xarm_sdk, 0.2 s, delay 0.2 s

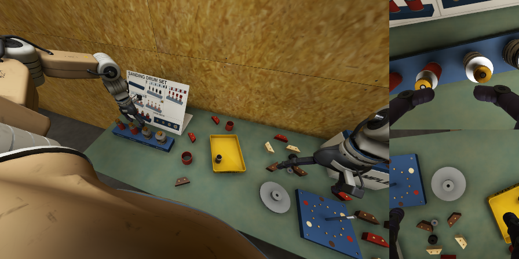R 356 -201 262, 0 0 -100, 0 100 0, 126, tips 0 -74 146, 0 74 147. L 336 522 136, 0 1 -100, -3 -100 -1, 45, tips 0 31 130, 0 -31 130. Base. Head 28 51. Camera 83 38 658, 55 29 -78, 47 -88 0
right.set_servo_cartesian([356.1, -201.1, 262.1, -180.0, -0.1, 180.0])
right.set_gripper_position(850)
right.move_thumb(0.0, -74.4, 146.1)
right.move_index(0.0, 73.7, 146.7)
left.set_servo_cartesian([336.2, 522.1, 135.7, -179.7, -0.1, -1.9])
left.set_gripper_position(302)
left.move_thumb(0.0, 30.8, 129.7)
left.move_index(0.0, -30.7, 130.2)
base.move(0.0, 0.0, 0.0)
head.move(27.9, 51.5)

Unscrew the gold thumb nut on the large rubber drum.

right.set_servo_cartesian([356.2, -201.1, 262.1, -180.1, -0.1, 180.0])
left.set_servo_cartesian([342.2, 480.3, 115.6, -180.2, 0.0, -12.5])
left.set_gripper_position(303)
left.move_thumb(0.0, 31.4, 129.6)
left.move_index(0.0, -30.6, 130.3)
